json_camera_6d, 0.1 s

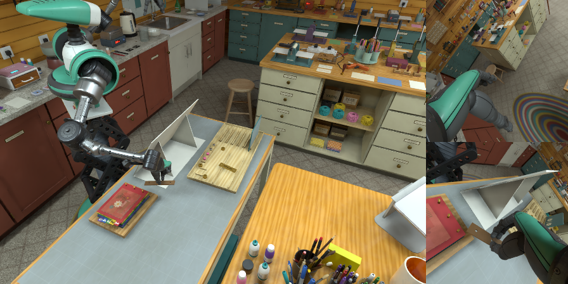R -228 164 1178, 2 81 58, 1 -58 81, 9, tips 16 35 123, 23 55 124, 6 62 126, -10 43 56, -22 42 51. L -347 -764 1620, -2 79 61, -83 34 -45, 96, tips 15 12 123, 21 -106 124, 4 -106 125, -13 -107 122, -28 -104 102. Base. Camera 977, 1 -79 -61
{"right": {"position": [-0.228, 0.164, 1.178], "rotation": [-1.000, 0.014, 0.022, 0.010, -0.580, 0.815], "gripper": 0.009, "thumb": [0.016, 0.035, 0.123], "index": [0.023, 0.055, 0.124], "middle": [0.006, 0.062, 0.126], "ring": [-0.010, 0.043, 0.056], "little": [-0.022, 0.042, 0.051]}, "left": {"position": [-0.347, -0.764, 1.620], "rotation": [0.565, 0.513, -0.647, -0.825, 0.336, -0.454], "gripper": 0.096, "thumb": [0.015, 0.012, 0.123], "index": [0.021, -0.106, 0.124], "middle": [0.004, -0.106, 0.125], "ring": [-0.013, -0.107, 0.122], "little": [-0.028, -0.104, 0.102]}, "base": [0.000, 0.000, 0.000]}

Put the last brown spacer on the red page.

{"right": {"position": [-0.265, 0.158, 1.184], "rotation": [-0.985, -0.096, 0.146, 0.174, -0.590, 0.789], "gripper": 0.000, "thumb": [0.016, 0.042, 0.121], "index": [0.023, 0.055, 0.124], "middle": [0.006, 0.054, 0.123], "ring": [-0.010, 0.044, 0.055], "little": [-0.022, 0.042, 0.052]}, "left": {"position": [-0.347, -0.764, 1.620], "rotation": [0.564, 0.513, -0.647, -0.825, 0.336, -0.454], "gripper": 0.096, "thumb": [0.015, 0.012, 0.123], "index": [0.021, -0.106, 0.124], "middle": [0.004, -0.106, 0.125], "ring": [-0.013, -0.107, 0.122], "little": [-0.028, -0.104, 0.102]}, "base": [0.000, 0.000, 0.000]}
